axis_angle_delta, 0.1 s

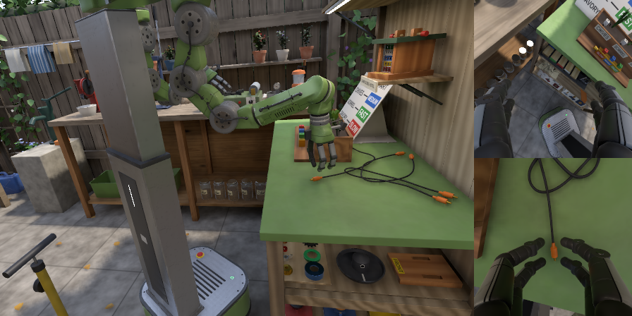R 286 -514 59, 7 -5 -100, -59 -81 0, 24, tips 19 -20 147, 18 20 147, -18 20 147, -18 -20 147. L 550 222 228, 37 -47 -80, -39 -86 32, 126, tips 18 74 147, 18 -74 147, -18 -74 147, -18 74 147. Base. Camera -488 -891 451, 65 66 -38, 68 -72 -9

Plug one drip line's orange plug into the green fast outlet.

right position: 0.0 -0.1 -1.5; rotation: -0.62 -0.79 0.00 0.4; gripper: 2.3; thumb: 0.0 0.0 0.0; index: 0.0 0.0 0.0; middle: 0.0 0.0 0.0; ring: 0.0 0.0 0.0
left position: 0.0 0.0 0.0
base: 0.0 0.0 0.0
